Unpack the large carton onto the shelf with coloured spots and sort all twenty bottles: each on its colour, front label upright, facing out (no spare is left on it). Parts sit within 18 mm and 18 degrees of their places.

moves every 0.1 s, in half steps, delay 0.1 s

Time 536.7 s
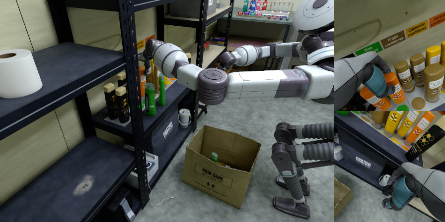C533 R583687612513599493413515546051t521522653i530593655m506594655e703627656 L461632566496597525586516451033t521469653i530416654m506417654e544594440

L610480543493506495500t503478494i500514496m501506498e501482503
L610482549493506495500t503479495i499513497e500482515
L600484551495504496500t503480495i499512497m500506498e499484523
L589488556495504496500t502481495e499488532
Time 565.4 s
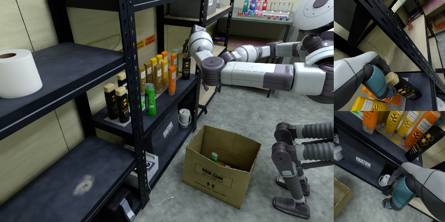C533 R583687612513599493413515546051t521522653i530593655m506594655e703627656 L537634646476596514515518403045t521475653i530409655m506409654e557604500

L500500500t500496500i500505500m500506500
Lt500492500i500509500m500510500
Lt500495500i500504500m500505500
Lt500502500m500499500
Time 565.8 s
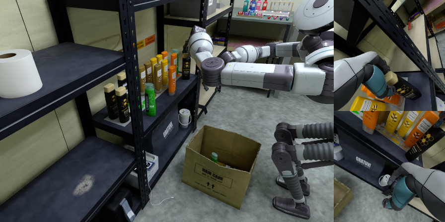C533 R583687612513599493413515546051t521522653i530593655m506594655e703627656 L537635646476596514515518403036t522471653i530414654m506414654e557605500

Lt501488497i500507498m500503498
Lt502475493i500515496m500508497
Lt503466489i499521493m500512496
L500496500
L499486497i499521493m500512496
L497476492500498500500t503468489
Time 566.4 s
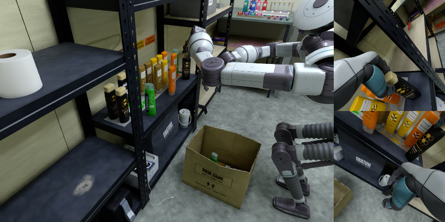C533 R583687612513599493413515546051t521522653i530593655m506594655e703627656 L537635646476596514515518403031t521468652i529417654m506416654e557605501

L492472473498496499500e487480479
L486474451499492497500t503467489e478484460
L476478420498486495500e470490433
L468478393496482494500e465494413
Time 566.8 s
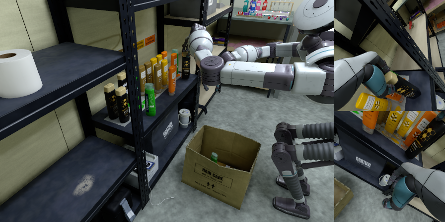C533 R583687612513599493413515546051t521522653i530593655m506594655e703627656 L536631641476596512518517403031t521468653i529417654m505416654e554602496

L466478377495480491500e465494400
L469480374495480491500t503468490i500520494e469496395
L474482373496480489500e474496393
L479482371496480489500e480496395
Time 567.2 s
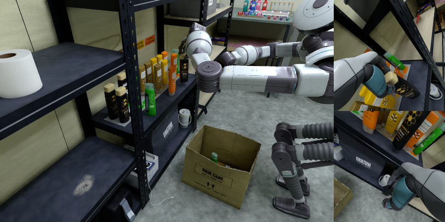C533 R583687612513599493413515546051t521522653i530593655m506594655e703627656 L529628617480598507532514406031t521468653i529417654m505416654e547602476

L481486372496478489500t503469490e485496393
L481488377498478490500e490498398
L475490387497480492500t502470491i500519495m501510497e494498406
L467494399499482493500e499498417
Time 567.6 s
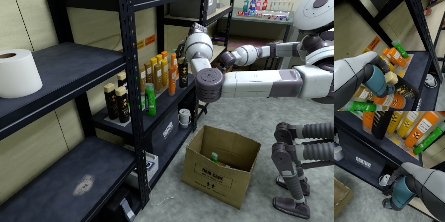C533 R583687612513599493413515546051t521522653i530593655m506594655e703627656 L525625591485599504546510412031t521468653i529417654m505417654e544602454

L450496409498482495500t502471491e502496425
L432498414499480497500i500518495e502498434
L409496422498480499500t502472491i500517495m500509497e504496445
L395498429499480502500t502473492i500516495e504494456
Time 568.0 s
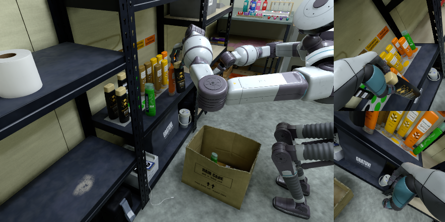C533 R583687612513599493413515546051t521522653i530593655m506594655e703627656 L516624571488599502558509419031t521468653i530417654m506416654e544602438

L387498439498480504500t502474492e503490467
L385502444498482506500
L381502449497482507500
L380504451499482508500
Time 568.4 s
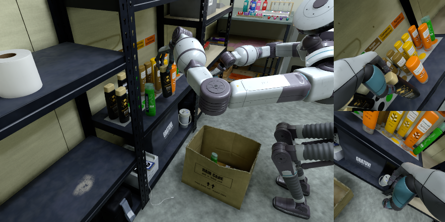C533 R583687612513599493413515546051t521522653i530593655m506594655e703627656 L493625558486599499569509428031t521468653i530417654m505416654e545600430

L378504454499482508500e500496504
L380506455497482507500e499492513
L379508457497482507500e498492521
L379512457497482507500e497496527
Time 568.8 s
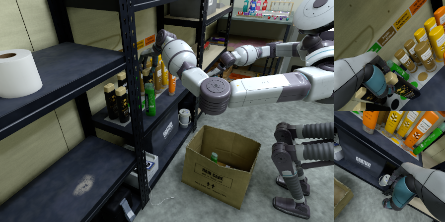C533 R583687612513599493413515546051t521522653i530593655m506594655e703627656 L467626547482598495577511437031t521468653i530417654m505416654e545600431

L379514457499482508500e495492533
L383516458498482510500
L399516461499482508500
L419516470497486507500
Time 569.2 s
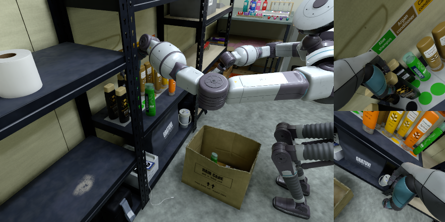C533 R583687612513599493413515546051t521522653i530593655m506594655e703627656 L442629538479597491584513447031t521468653i530417654m505416654e544598438

L446512479498490506500
L468508488
L487502494
L498498499499498502500
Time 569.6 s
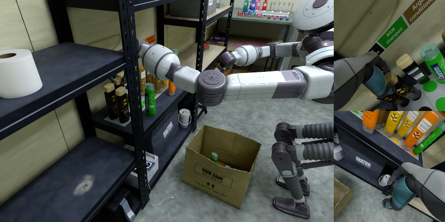C533 R583687612513599493413515546051t521522653i530593655m506594655e703627656 L429632532478597488587514454031t521469653i530417654m505417654e544599445

hold
L501496503499500502500
hold
L502500501
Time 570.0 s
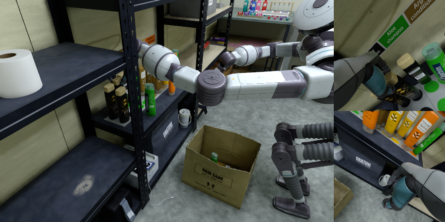C533 R583687612513599493413515546051t521522653i530593655m506594655e703627656 L429632532477597488588515454031t521469653i530417654m505417654e544599445

L501508503
L499512502
L499512502
L500510500t501482495i500511497m501506498
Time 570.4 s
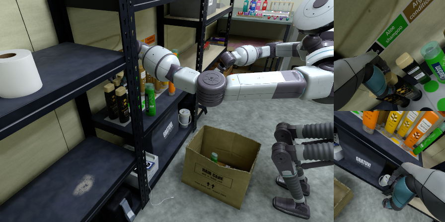C533 R583687612513599493413515546051t521522653i530593655m506594655e703627656 L429634532477596488587515454031t521469653i530417654m505417654e544600445

Lt500496499i500503499m500501499
L500502500501500498500t500501500i500499500m500499500
hold
Lt501500500i500499500m500499500
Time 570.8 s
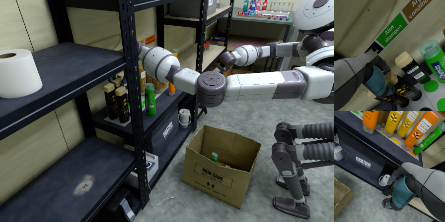C533 R583687612513599493413515546051t521522653i530593655m506594655e703627656 L429635532477597488587515454034t521470653i530416654m506416654e544600445

Lt500501500i500499500m500499500
Lt500503500i500497500m500496500
Lt500504500i500496500m500496500
hold
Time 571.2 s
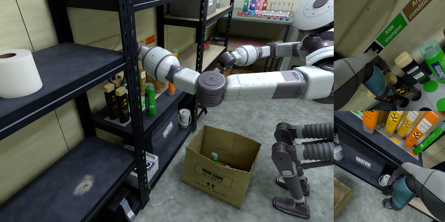C533 R583687612513599493413515546051t521522653i530593655m506594655e703627656 L429635532477597488588515454039t521472653i530413654m505412654e544600445

Li500499500m500499500
L500494500t500502500i500498500m500498500
L500476500t500502500i500497500m500497500
L500458500e497474501
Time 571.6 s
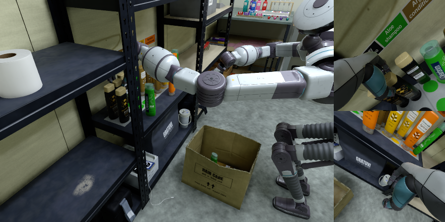C533 R583687612513599493413515546051t521522653i530593655m506594655e703627656 L429635532477597488588515454045t521475653i530410654m505410654e544600446

L501446503
L501450509496500500500i500499500
L502466527492500499500
L503486549484502497500t501502500i500499500m500499500
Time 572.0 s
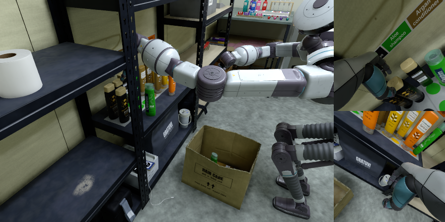C533 R583687612513599493413515546051t521522653i530593655m506594655e703627656 L429625534477596487588514454048t521476653i530408654m505408654e543595447

L503498573475502498500i500499500
L504498587472502499500i500498500m500499500
L509498580474504500500t500501500i500499500
L510496563478504501500
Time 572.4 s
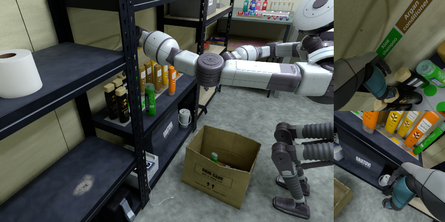C533 R583687612513599493413515546051t521522653i530593655m506594655e703627656 L429624548479594472587504451051t522478653i530406654m505407654e545589469

L508498538484502502500
L504500521
L501502507497500501500
hold
